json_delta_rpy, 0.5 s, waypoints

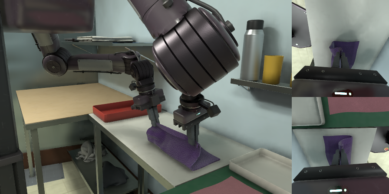R 392 -225 86, 23 8 -97, -96 14 -22, 4. L 415 -32 86, 20 -15 -97, 97 -14 22, 5. Base. Camera -168 -621 388, 65 72 -24, 74 -67 0

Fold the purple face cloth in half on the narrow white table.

{"right": {"position": {"x": 22.9, "y": -4.5, "z": -36.0}, "rotation": {"roll": 1.2, "pitch": -1.3, "yaw": 1.3}, "grip": 0.00}, "left": {"position": {"x": 24.2, "y": -3.0, "z": -36.0}, "rotation": {"roll": -0.6, "pitch": -0.5, "yaw": 0.1}, "grip": 0.00}, "base": {"forward": -0.1, "left": -0.4, "turn_left": 0.0}}
